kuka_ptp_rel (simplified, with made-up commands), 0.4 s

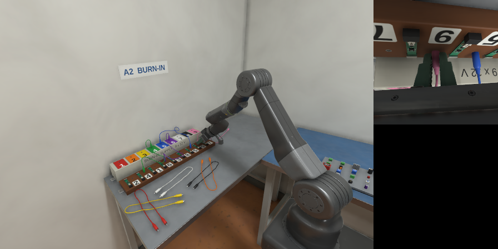R joints 12 51 71 50 25 -68, 746 -118 846, 68 19 -71, -28 96 -1, 10. Torso joints 390. Base. Camera 4 563 1406, 72 -57 -39, -64 -76 -7

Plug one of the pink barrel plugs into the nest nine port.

GRIP(25.3)
